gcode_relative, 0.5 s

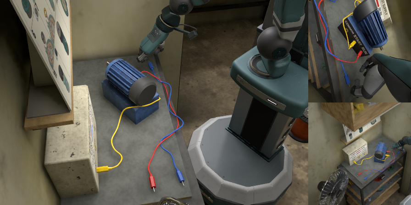R 392 -271 74, -20 -33 -92, 98 -12 -18, 15, tips 17 26 106, 17 68 108, 6 44 75. Base. Camera 948 383 781, -44 -50 -74, -75 66 0

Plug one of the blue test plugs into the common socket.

G91 G1 X-10.7 Y-13.5 Z-19.0 A5.1 B-8.9 C-16.3 S14.9
